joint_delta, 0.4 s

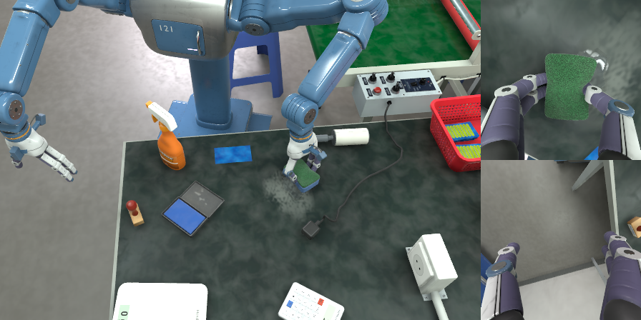R joints 132 0 62 0 -69 -90, 659 -226 893, 0 0 -100, 0 100 0, 126, tips 0 -75 146, 12 74 147, -12 74 147. L joints 162 63 120 91 61 -3, 445 437 772, 10 18 -98, 77 -64 -4, 46, tips 0 38 146, 12 -25 146, -12 -26 147. Torso joints 565. Camera 1135 399 1776, -56 -12 -82, -21 98 0

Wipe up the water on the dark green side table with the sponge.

R498500496500498500500 L482468503513475512485t500495499i500502500m500501500
